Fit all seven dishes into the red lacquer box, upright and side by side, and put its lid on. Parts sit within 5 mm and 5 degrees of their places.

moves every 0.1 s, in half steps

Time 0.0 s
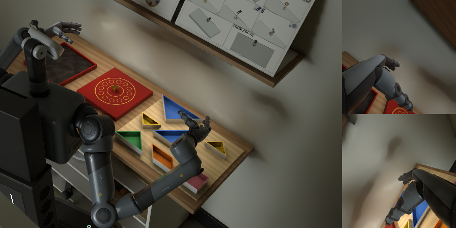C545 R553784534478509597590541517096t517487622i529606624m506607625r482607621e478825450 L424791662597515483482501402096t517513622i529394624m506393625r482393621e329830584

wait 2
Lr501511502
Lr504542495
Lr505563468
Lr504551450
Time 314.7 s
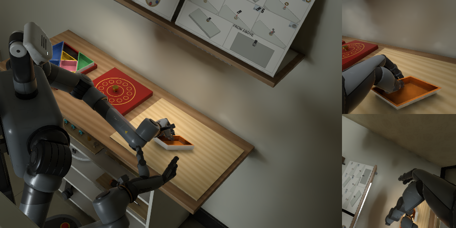C545 R515750455513486598595530491096t517487622i529606623m506607625r482607621e420812409 L540843561555584503507499400002t516463624i524445625m506444625r487460566e440799582

L500496500t502486495i499509497m500509496r500500499e503494505
L500484500t504472486i499517493m500516492r500500497e503494505
L500468500t505467483i498518492m500516491e503492507
L500456500500502500500t504473487i499514493m500512493r500500497
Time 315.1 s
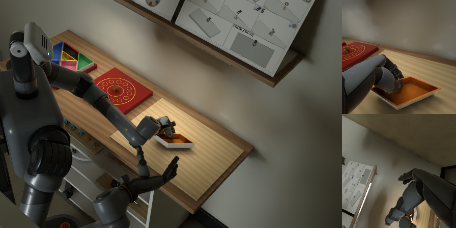C545 R515750455513486598595530491096t517487622i529606623m506607625r482607621e420812409 L540839560555583503507499400000t516461623i524447624m506447624r487460563e440798583

L502452499500508500500t504474488i499514494r500500497
L503454501500516500500t505471485i499516492m500514492
L505462502500524500500t506467482i499518491m500516491r500500497
L509472500499534498500t507464479i498520490m500517490
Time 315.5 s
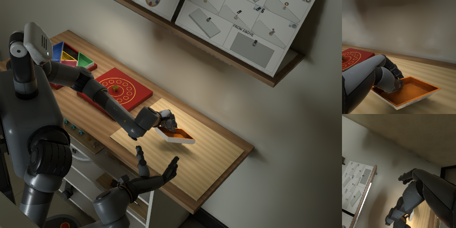C545 R515750455513486598595530491096t517487622i529606623m506607625r482607621e420812409 L541830560555583495492499400000t516461623i524447624m506447624r487460560e439795588

L511484499497544499500r500499497e476476547
L510494502498550501500e471472551
L512496503500552500500e471474547
L513500500500550500500r500499499e474476539
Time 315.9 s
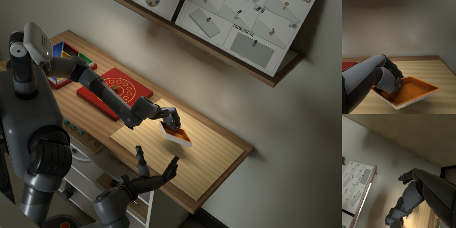C545 R515750455513486598595530491096t517487622i529606623m506607625r482607621e420812409 L543829560549583475457499410000t516460622i524447624m506447624r487459557e434790598

L511506499498544501500e479478530
L509510500497536499500e484482523
L507512501497528499500
L504510500500518500500
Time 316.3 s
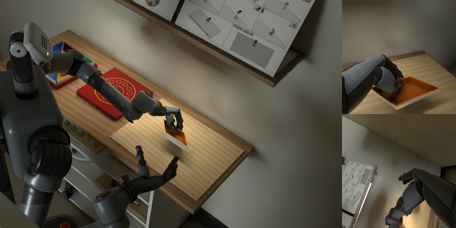C545 R515750455513486598595530491096t517487622i529606623m506607625r482607621e420812409 L545831559542583463436498423000t516460622i524447624m506447624r487458557e430786603

L503508501500508500500
L500506500
hold
hold
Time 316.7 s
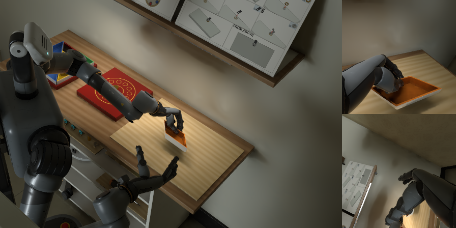C545 R515750455513486598595530491096t517487622i529606623m506607625r482607621e420812409 L545832559541583462435498424000t516460622i524447624m506447624r487458557e430786603

L500500500500502500500
hold
hold
L498504501
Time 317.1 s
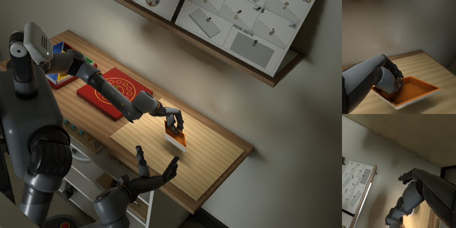C545 R515750455513487598595530491096t517487622i529606623m506607625r482607621e420812409 L545832559541583462434498425000t516460622i524447624m506447624r487458557e430786603

L498510501499498498500
L500522500500498496500
L500530500501500493500
L498534501501500493500
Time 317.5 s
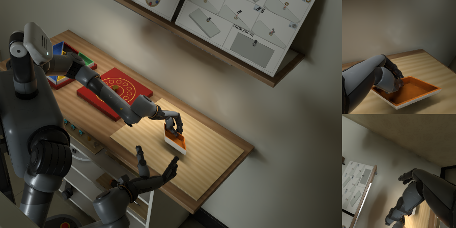C545 R515750455513486598595530491096t517487622i529606623m506607625r482607621e420812409 L545837559544582463434501424000t516460622i524447624m506447624r487458557e429789602

L497534499499498494500
L497530499
L499522498499500498500
L501514502
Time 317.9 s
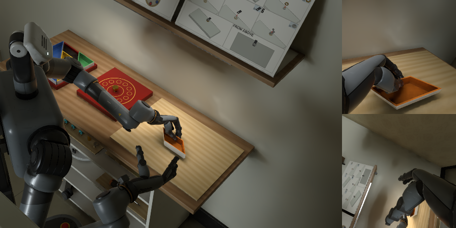C545 R515750455513487598595530491096t517487622i529606623m506607625r482607621e420812409 L545843559546581463435502424000t516460622i524447624m506447624r487458557e427793600

L500508500
hold
hold
L498498501t505473487i499516493m500513493r500499500
L498494501t501490497i500506498m500505498r500499500
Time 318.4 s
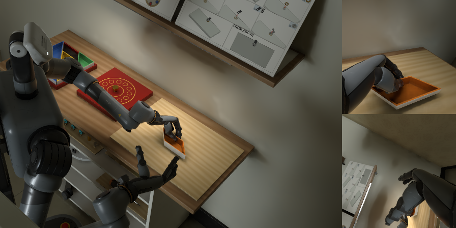C545 R515750455513486598595530491096t517487622i529606623m506607625r482607621e420812409 L545843559546581463435502424000t516460622i524447624m506447624r486458557e427793599

Lt500501500i500499500m500499500r500501500e502494504
L500496500499500498500r500501500
Lt500501500i500498500m500498500
L500498500t500501500i500498500m500498500
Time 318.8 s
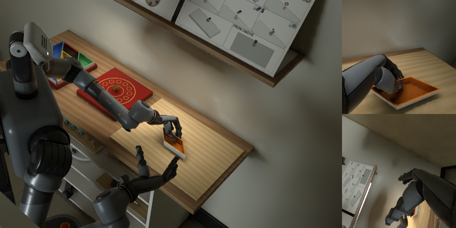C545 R515750455513486598595530491096t517487622i529606623m506607625r482607621e420812409 L545843559546580463435502424002t516463623i524445625m506445624r487458557e427793600

Lt500505500i501493500m500494500r500500502
L500496500t501508500i501491500m500491500r500501505
L500484500r500501505
L500472500501500502500r500501506
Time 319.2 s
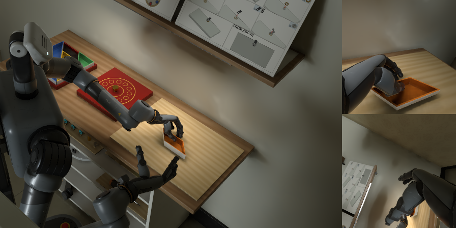C545 R515750455513486598595530491096t517487622i529606623m506607625r482607621e420812409 L545841559547580463435502424017t517470623i525436625m506436624r487459561e427792600

L500466500500500504500r500501505
L500466500501500506500e511474513
L502474499501502506500r500500502
L502486499499502507500
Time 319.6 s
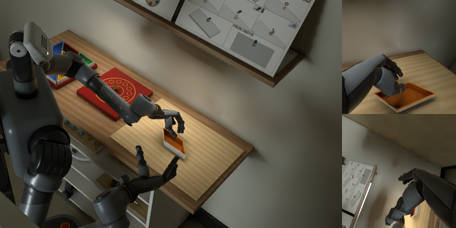C545 R515750455513486598595530491096t517487622i529606623m506607625r482607621e420812409 L545834559543582463435500424020t517471623i525435625m506435624r487460566e429788602

hold
L500500500499500503500
hold
hold
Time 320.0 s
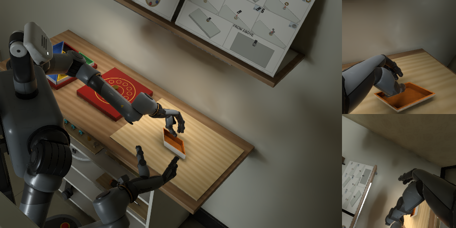C545 R515750455513486598595530491096t517487622i529606623m506607625r482607621e420812409 L545834559541583462434497425020t517471623i525435625m506435624r487460566e430787603

L500506500
L500512500
L500520500
L500528500503500501500
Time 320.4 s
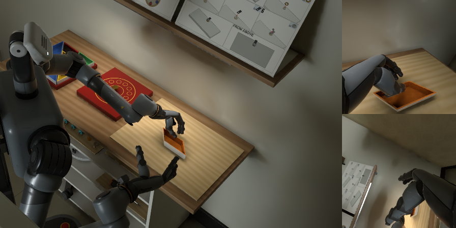C545 R515750455513486598595530491096t517487622i529606623m506607625r482607621e420812409 L545837559541583462434497425020t517471623i525435625m506435624r487460566e430788602

L497532499
L497530499
L499524498
L500514500
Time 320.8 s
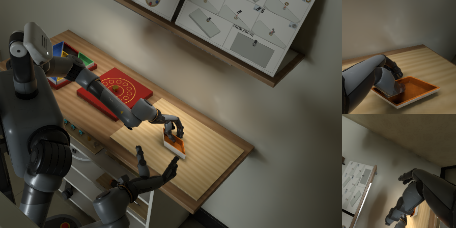C545 R515750455513487598595530491096t517487622i529606623m506607625r482607621e420812409 L545843559540584463434498425020t517471623i525435625m506435624r487460566e429791600

L500506500
Lr500500501
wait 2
Lt500497501i499506500m500505501
Lm500505501
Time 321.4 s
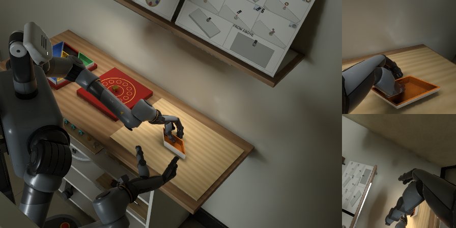C545 R515750455513486598595530491096t517487622i529606623m506607625r482607621e420812409 L545843559540584463434498425018t517471623i525436625m506436625r487460566e429791600

Lt500496500i499506500m500505500
Lt500494500i499506500m500507500
Li499506500m500506500
Lt500495500i499507500m500506500
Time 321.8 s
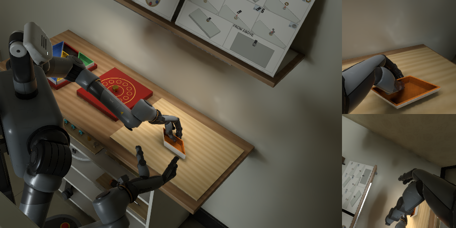C545 R515750455513486598595530491096t517487622i529606623m506607625r482607621e420812409 L545843559540584463434498425005t517465624i524444625m506444626r487460566e430791600

Lt500495500i500502499m500501499
Lt500495500m500500499
L499500498t501492497i499508497m500506497
L499494498t503477490i499516495m500514494r500500498
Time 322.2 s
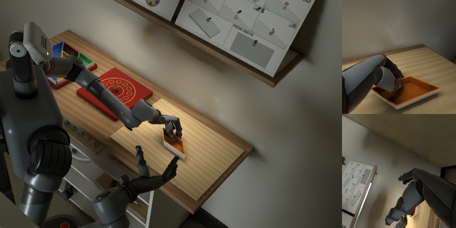C545 R515750455513486598595530491096t517487622i529606623m506607625r482607621e420812409 L545843559540584463434498425000t517462624i524445625m506445625r487460566e429791600

L500484500t505465480i498523490m500520489r500500497e502490508
L501468502t506463479i498522490m500519489e502482513
L498456501499496498500t505469485i499517492m500514492r500500497e503482512
L497450499500492500500r500500497
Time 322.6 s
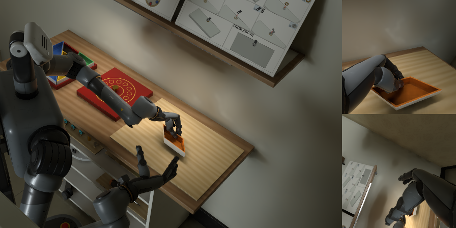C545 R515750455513487598595530491096t517487622i529606623m506607625r482607621e420812409 L545837559541583463435498424000t516461623i524448625m506448624r487460563e430788602

L496454500500486500500t506466482i498520491m500516491
L494460501500476500500t507463478i498521489m500518489r500500497
L489474501500466500500t507461477i498522488m500519488
L488486499500456500500r500499497
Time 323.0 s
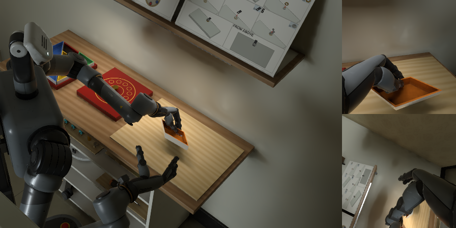C545 R515750455513486598595530491096t517487622i529606623m506607625r482607621e420812409 L543829560547583471449498414000t516461623i524448625m506448624r487460559e431789600

L488494499500450500500i498522489e527520463
L488498499500448500500e531518458
L488502499500450500500r500499499e530518457
L488508499498454501500
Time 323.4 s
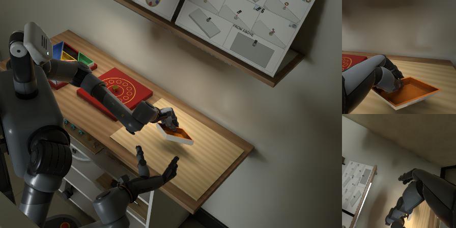C545 R515750455513486598595530491096t517487622i529606623m506607625r482607621e420812409 L541829560554583489484498401000t516461623i524448625m506448624r487459557e437793592

L491510500500464500500
L494512501501472502500
L496510500501482502500
L497508499500492500500
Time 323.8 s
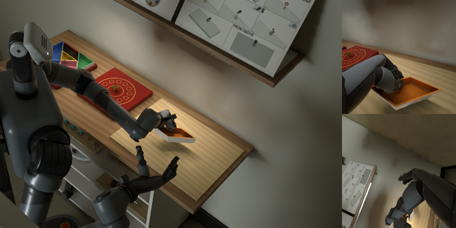C545 R515750455513487598595530491096t517487622i529606623m506607625r482607621e420812409 L540831561555584501506498400000t516461623i524448625m506448624r487458557e441796585

L499506498
L500504500
hold
hold
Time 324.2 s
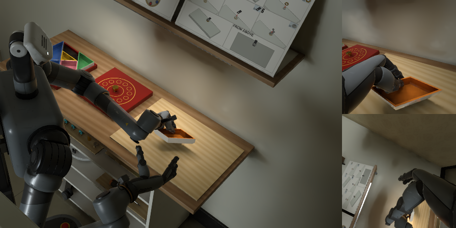C545 R515750455513487598595530491096t517487622i529606623m506607625r482607621e420812409 L540832561555584502507498400000t516461623i524448625m506448624r487458557e441796585

hold
L498504501500498500500
L498510501501498497500
L500520500505498496500
L500528500506496495500
